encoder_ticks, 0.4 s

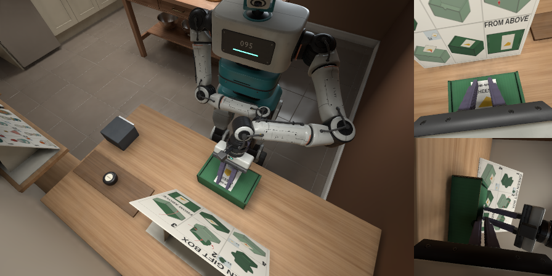R joints 29 -12 -85 84 -53 -93 -7, 469 124 90, 98 -7 -17, 17 -1 99, 8. L joints 71 31 -74 98 56 -87 59, 557 116 91, 38 -3 -93, -8 -100 0, 30. Torso joints 389. Base. Camera 824 215 850, -46 -28 -84, -47 88 -3
2377,1911,1084,3000,1450,984,1969,8,2860,2398,1210,3166,2685,1058,2714,30,389,0,0,2048

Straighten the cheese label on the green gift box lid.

2372,2106,1042,3271,1516,1110,1938,22,2857,2395,1207,3160,2683,1061,2713,30,389,0,0,2048
